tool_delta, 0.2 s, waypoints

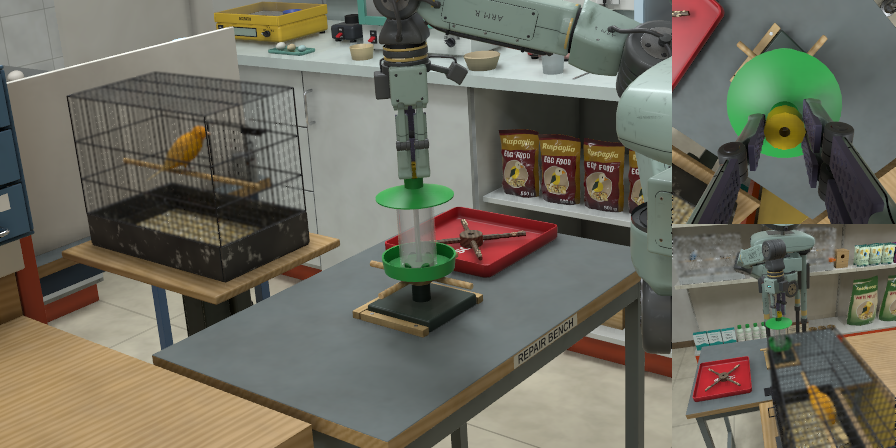R 72 464 1574, 0 100 0, 0 0 -100, 30. Base. Camera 701, -3 33 94, 100 9 0

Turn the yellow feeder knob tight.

R500500501500500499515 B500500500
